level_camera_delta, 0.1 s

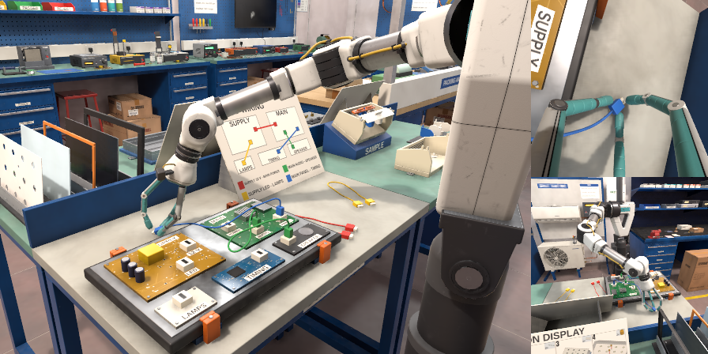R -261 510 923, -39 92 -3, -53 -19 83, 24, tips 0 -19 199, 16 9 199, -16 9 199. Base. Camera 1377, 1 37 93, 100 -2 0

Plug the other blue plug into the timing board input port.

R500500500500500500486t500503499i496498498m505497498 B500500500
